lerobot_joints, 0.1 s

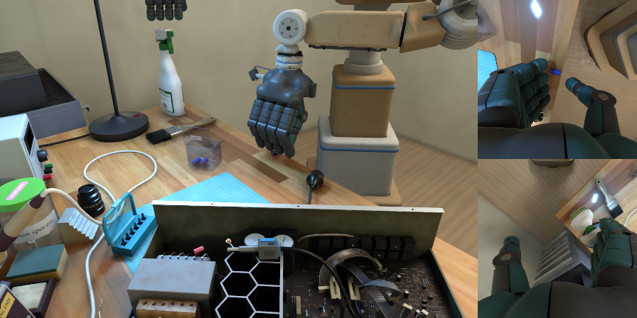R joints 70 -12 50 6 -114 -60, 615 63 313, 0 0 -100, 0 100 0, 156, tips 0 -96 181, 43 93 184, 14 93 184, -14 93 184, -43 93 184. L joints -24 38 120 -149 88 -112, 249 436 44, 6 8 -99, -55 -83 -10, 34, tips 0 31 180, 43 -29 183, 14 -29 183, -14 -29 183, -43 -29 183. Torso joints 648. Camera 217 1244 449, 16 -86 -49, -99 -15 -4
{"right_j1.pos": 69.5, "right_j2.pos": -12.5, "right_j3.pos": 50.4, "right_j4.pos": 5.7, "right_j5.pos": -114.1, "right_j6.pos": -59.9, "right_grip.pos": 100, "right_thumb_x.pos": 0.0, "right_thumb_y.pos": -95.8, "right_thumb_z.pos": 180.6, "right_index_x.pos": 42.7, "right_index_y.pos": 92.9, "right_index_z.pos": 183.7, "right_middle_x.pos": 14.2, "right_middle_y.pos": 92.9, "right_middle_z.pos": 183.7, "right_ring_x.pos": -14.2, "right_ring_y.pos": 92.9, "right_ring_z.pos": 183.7, "right_little_x.pos": -42.7, "right_little_y.pos": 92.9, "right_little_z.pos": 183.7, "left_j1.pos": -24.1, "left_j2.pos": 38.3, "left_j3.pos": 120.2, "left_j4.pos": -149.5, "left_j5.pos": 88.5, "left_j6.pos": -112.0, "left_grip.pos": 22, "left_thumb_x.pos": 0.0, "left_thumb_y.pos": 31.0, "left_thumb_z.pos": 179.8, "left_index_x.pos": 42.7, "left_index_y.pos": -29.0, "left_index_z.pos": 183.3, "left_middle_x.pos": 14.2, "left_middle_y.pos": -29.0, "left_middle_z.pos": 183.3, "left_ring_x.pos": -14.2, "left_ring_y.pos": -29.0, "left_ring_z.pos": 183.3, "left_little_x.pos": -42.7, "left_little_y.pos": -29.0, "left_little_z.pos": 183.3, "t1.pos": 647.9}

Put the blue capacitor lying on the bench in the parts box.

{"right_j1.pos": 69.5, "right_j2.pos": -12.5, "right_j3.pos": 50.4, "right_j4.pos": 5.7, "right_j5.pos": -114.1, "right_j6.pos": -59.8, "right_grip.pos": 100, "right_thumb_x.pos": 0.0, "right_thumb_y.pos": -95.8, "right_thumb_z.pos": 180.6, "right_index_x.pos": 42.7, "right_index_y.pos": 92.8, "right_index_z.pos": 183.7, "right_middle_x.pos": 14.2, "right_middle_y.pos": 92.8, "right_middle_z.pos": 183.7, "right_ring_x.pos": -14.2, "right_ring_y.pos": 92.8, "right_ring_z.pos": 183.7, "right_little_x.pos": -42.7, "right_little_y.pos": 92.8, "right_little_z.pos": 183.7, "left_j1.pos": -23.5, "left_j2.pos": 34.9, "left_j3.pos": 120.7, "left_j4.pos": -155.6, "left_j5.pos": 89.3, "left_j6.pos": -108.9, "left_grip.pos": 23, "left_thumb_x.pos": 0.0, "left_thumb_y.pos": 32.2, "left_thumb_z.pos": 180.1, "left_index_x.pos": 42.7, "left_index_y.pos": -29.0, "left_index_z.pos": 183.4, "left_middle_x.pos": 14.2, "left_middle_y.pos": -29.0, "left_middle_z.pos": 183.4, "left_ring_x.pos": -14.2, "left_ring_y.pos": -29.0, "left_ring_z.pos": 183.4, "left_little_x.pos": -42.7, "left_little_y.pos": -29.0, "left_little_z.pos": 183.4, "t1.pos": 647.9}
